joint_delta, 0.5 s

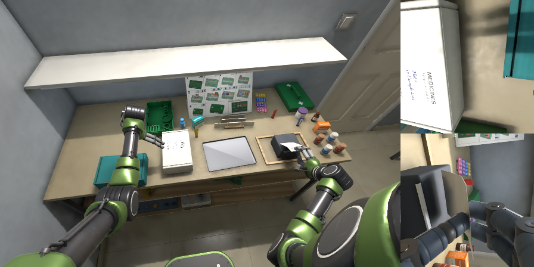R joints 53 4 91 29 -73 -56, 526 -550 948, 97 -1 -25, 25 0 97, 0, tips 0 -5 144, 12 7 146, -12 7 146. L joints -5 31 68 -22 -97 -97, 653 171 939, -5 -30 -95, 14 94 -31, 126, tips 0 75 145, 12 -74 147, -12 -74 147. Torso joints 716. Base. Head -8 52. Camera 110 -14 1714, 60 -8 -79, -14 -99 0

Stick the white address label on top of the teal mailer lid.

R298351671411564702500t500511494i500489496m500489495 L500500501500501501500t500500500i500500500m500500499 B500500500
